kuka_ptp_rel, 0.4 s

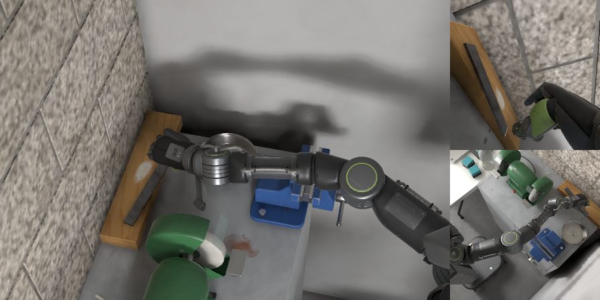R joints 100 37 66 46 -127 -38 33, 740 -367 1011, 27 -53 -81, 94 -2 33, 28, tips 16 21 113, 17 80 113, 6 50 70, -12 46 64, -26 43 58. Torso joints 763. Camera 305 592 2421, 17 -57 -80, -97 -24 -3

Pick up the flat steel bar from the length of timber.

PTP_REL {A1 -1.45, A2 0.75, A3 0.79, A4 -1.35, A5 -1.44, A6 -2.60, A7 14.60}
GRIP(24.9)
SET_thumb({thumb_x 0.1, thumb_y -0.3, thumb_z -0.1})
SET_index({index_x -0.5, index_y 2.5, index_z 0.7})
SET_ring({ring_x -1.0, ring_y 0.0, ring_z -0.1})
